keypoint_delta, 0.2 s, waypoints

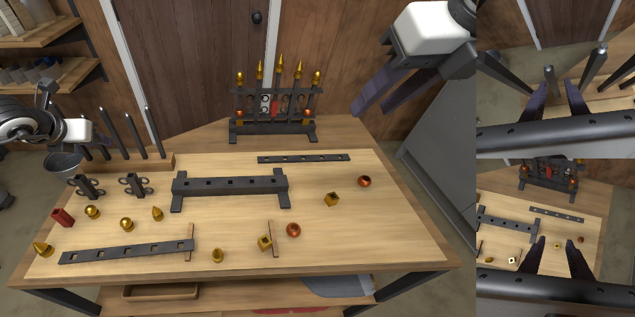R 230 207 324, -5 91 42, 99 0 12, 44. L -390 412 465, -3 77 64, 100 1 5, 38. Base. Head -3 46. Camera 531, 0 72 70, 100 0 0

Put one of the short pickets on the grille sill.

R500500500 L499500500462499498538500502 B500500500 E501500
